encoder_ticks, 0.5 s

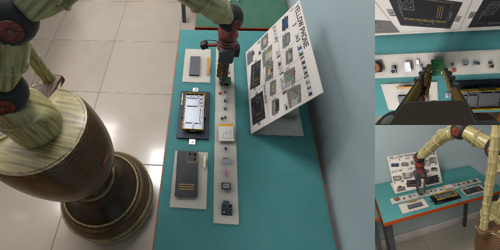R joints -35 36 28 69 0 47 28, 594 396 44, 0 0 -100, 13 -99 0, 33. Torso joints 178. Base. Camera 612 -294 835, -13 49 -86, 98 19 -3
1649,2453,2362,2834,2046,2588,2366,33,178,0,0,2048

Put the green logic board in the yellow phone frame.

1692,2321,2402,2978,2086,2608,2295,27,178,0,0,2048
